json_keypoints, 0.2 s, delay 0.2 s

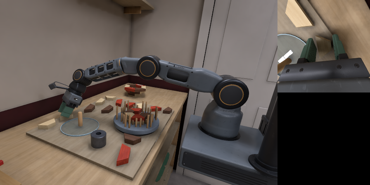R 736 168 44, 24 45 -86, 88 -48 -1, 42. Base. Camera 149 664 373, 37 -88 -29, -91 -40 7
{"arm": {"points": [707.1, 114.3, 147.4, 708.4, 182.6, 44.0, 762.9, 153.0, 43.7]}, "base": [0.0, 0.0, 0.000]}

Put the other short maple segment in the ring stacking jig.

{"arm": {"points": [707.1, 114.4, 146.9, 726.9, 172.6, 43.4, 744.4, 163.1, 43.3]}, "base": [0.0, 0.0, -0.001]}
